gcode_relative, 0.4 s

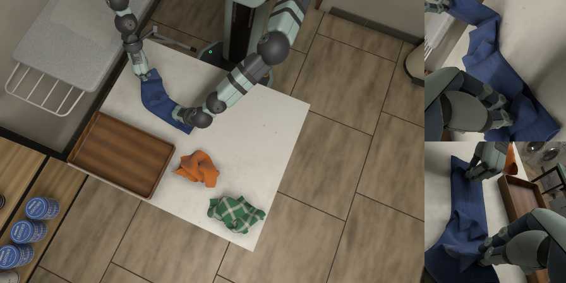R 492 -173 103, -5 -3 -100, 80 59 -6, 0, tips 12 34 106, 20 42 106, 5 44 106, -8 36 47. L 564 6 18, -1 1 -100, 12 99 0, 0, tips 13 -31 106, 20 -42 106, 7 -42 107, -9 -36 47. Base. Camera 864 267 1065, -24 -12 -96, -41 91 -1

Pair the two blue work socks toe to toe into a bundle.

T1 G91 G1 X33.0 Y36.1 Z-26.1 A-6.2 B7.9 C11.0 S0.1
T2 G91 G1 X0.0 Y0.0 Z0.0 A0.0 B0.0 C0.0 S0.5
